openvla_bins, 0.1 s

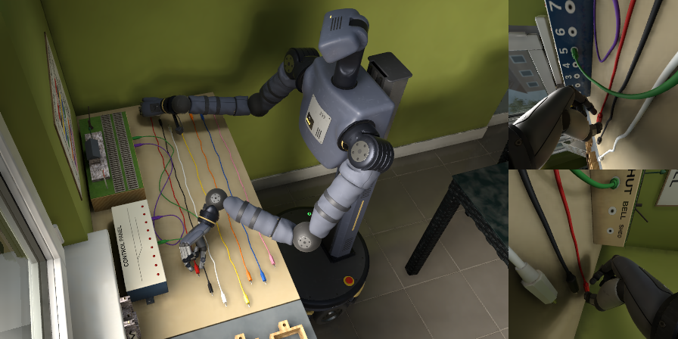R -436 -244 2025, -32 -16 94, -94 19 -29, 8, tips 15 30 125, 15 63 125, 6 44 74, -10 40 66, -21 39 59. L -186 308 1567, 19 98 -1, 94 -18 28, 8, tips 15 -30 124, 16 -63 125, 6 -44 74, -10 -40 66, -21 -39 59. Base. Camera 1413, 5 -65 -76

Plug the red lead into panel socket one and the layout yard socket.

128 129 130 129 128 128 22 128 128 128 128 128 128 128 128 128 128 128 128 128 128 128 128 129 129 124 129 127 21 128 128 128 128 128 128 128 128 128 128 128 128 128 128 128 128 128 128
